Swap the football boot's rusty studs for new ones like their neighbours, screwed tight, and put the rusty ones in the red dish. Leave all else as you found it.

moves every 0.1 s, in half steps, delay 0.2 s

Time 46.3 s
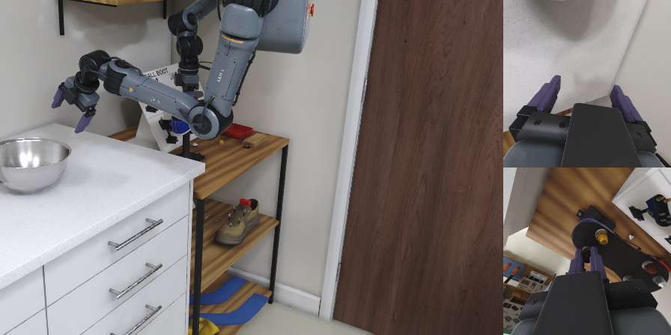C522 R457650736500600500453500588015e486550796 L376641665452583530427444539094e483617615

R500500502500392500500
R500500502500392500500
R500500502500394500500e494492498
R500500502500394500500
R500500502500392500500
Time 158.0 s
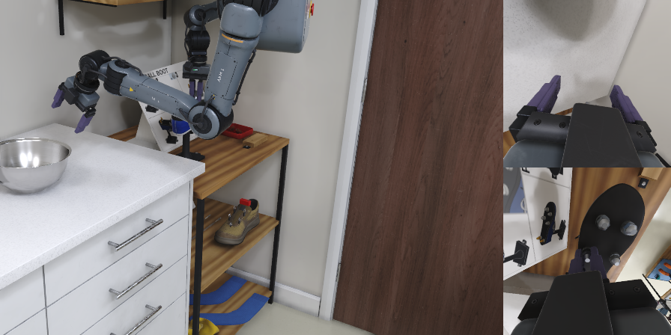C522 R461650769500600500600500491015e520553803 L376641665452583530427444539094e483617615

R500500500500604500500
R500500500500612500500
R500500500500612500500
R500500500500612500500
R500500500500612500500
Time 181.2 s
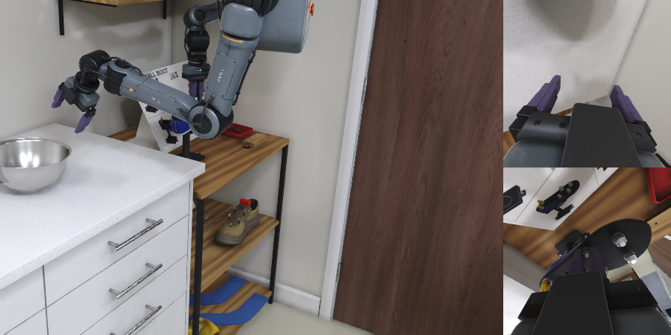C522 R461651769500600500582500557019e521556803 L376641665452583530427444539094e483617615

hold
R500500500500486500500
R500500500500442500500
R500500500500402500500
R500500500500388500500
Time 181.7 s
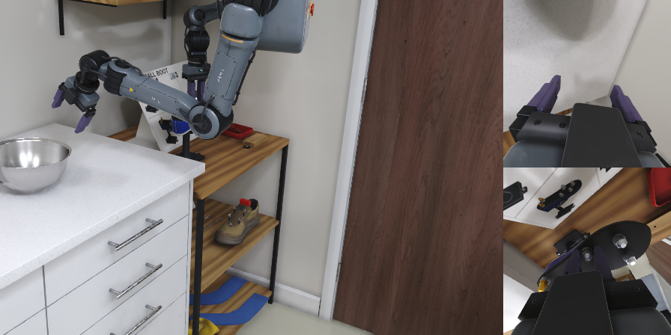C522 R461651769500600500569500572027e521556803 L376641665452583530427444539094e483617615

R500500500500386500500
R500500500500386500500
R500500500500386500500
R500500500500386500500
R500500500500386500500
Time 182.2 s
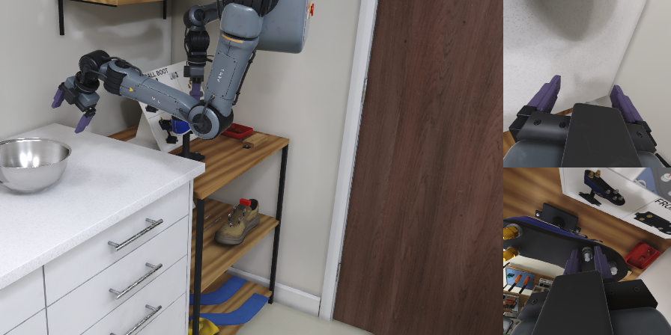C522 R461651769500600500468500595027e521555803 L376641665452583530427444539094e483617615

R500500500500386500500
R500498500500386500500
R500498500500386500500
R500500500500386500500
R500502500500386500500
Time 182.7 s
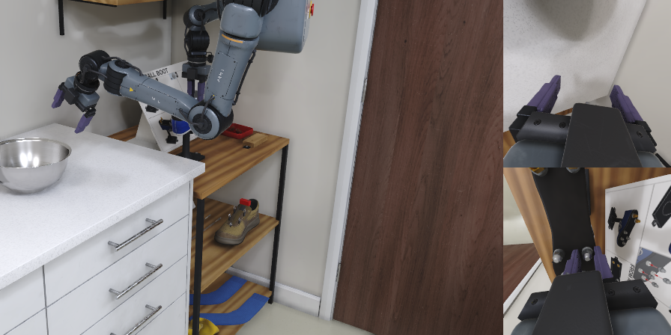C522 R461650769500600500401500516027e520555803 L376641665452583530427444539094e483617615

R500500500500386500500
R500500500500386500500
R500500500500386500500
R500500500500386500500
R500500500500386500500
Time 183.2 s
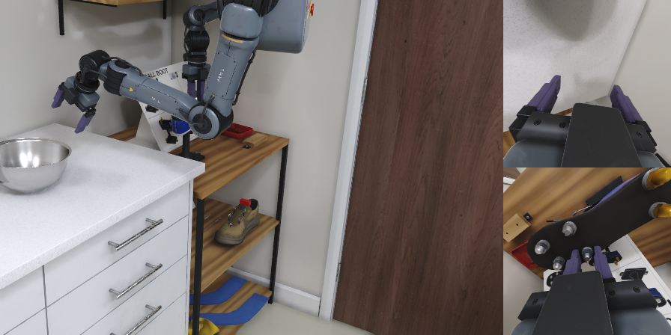C522 R461651769500600500440500420027e520555803 L376641665452583530427444539094e483617615

R500500500500386500500
R500498500498386500500
R500498500498386500500
R500500502500386500500
R500500500500386500500
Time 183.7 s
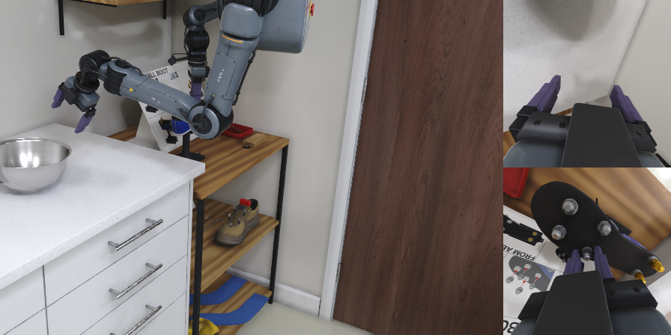C522 R462650769500600500543500410027e520554803 L376641665452583530427444539094e483617615

R500500500500400500473
R500500500500444500500
R500500500498482500500
hold
hold
